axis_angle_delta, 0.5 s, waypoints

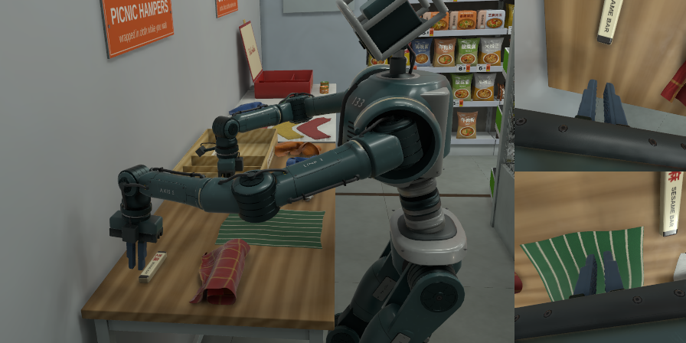R 491 -180 88, 0 1 -100, 7 -100 -1, 12. L 631 252 87, 11 0 -99, -99 5 -11, 12. Base. Camera 171 1329 706, 14 -93 -34, -99 -14 -4

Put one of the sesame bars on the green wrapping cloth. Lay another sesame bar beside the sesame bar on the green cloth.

right position: 0.0 0.1 -0.1; rotation: -0.50 0.56 0.66 0.4
left position: 0.1 -0.1 -0.1; rotation: 0.96 0.29 -0.02 0.1
base: 0.3 -7.4 0.2
